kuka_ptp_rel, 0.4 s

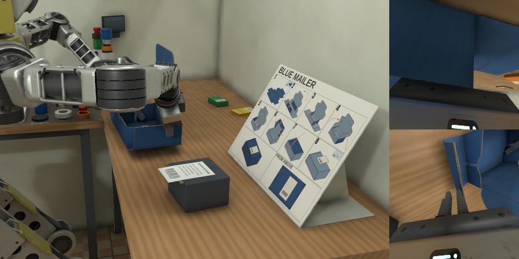R joints 105 63 -110 118 -82 51 -117, 433 -168 96, 25 44 -86, 13 87 48, 13. L joints 100 47 -122 122 -140 56 -92, 479 162 26, 61 -10 -79, 15 99 0, 2. Torso joints 311. Base. Camera -49 -1215 527, 44 82 -35, 88 -47 2

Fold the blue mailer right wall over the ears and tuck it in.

R: PTP_REL {A1 -5.76, A2 6.19, A3 -0.96, A4 6.07, A5 -12.62, A6 -16.82, A7 8.28}
R: GRIP(43.2)
L: GRIP(0.0)
